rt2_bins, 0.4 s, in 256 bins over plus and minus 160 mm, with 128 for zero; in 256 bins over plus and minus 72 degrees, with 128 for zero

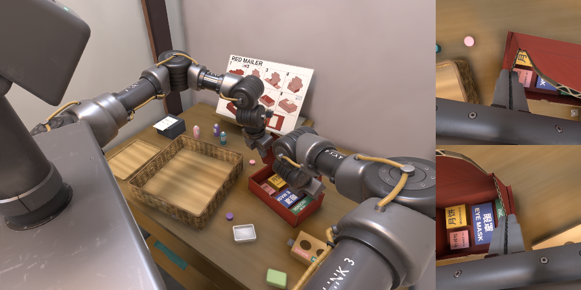R 629 -5 165, 59 4 -81, 8 -100 1, 2. L 629 210 170, 35 2 -94, 0 -100 -2, 2. Base. Camera 132 -267 751, 42 66 -62, 82 -57 -5

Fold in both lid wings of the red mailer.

0 113 130 106 132 102 122 255 112 125 107 126 102 133 255 128 128 128
